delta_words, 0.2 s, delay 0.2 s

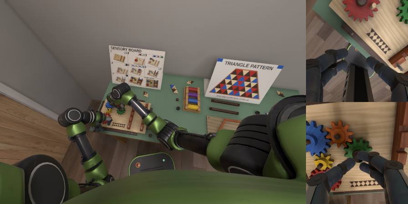R -239 759 378, 0 100 0, 99 0 -16, 5, tips 0 -12 145, 12 10 147, -12 11 147. L -295 713 228, 1 100 0, 87 0 50, 31, tips 0 25 145, 12 -23 146, -12 -24 147. Base. Camera 838, 0 87 48, 100 0 0

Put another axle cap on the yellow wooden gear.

R right 1 down 16 near 1 close 5t500506499i500493498m500494499 L right 1 tipaway 0 close 1t500499500i500500500m500500500 B500500500
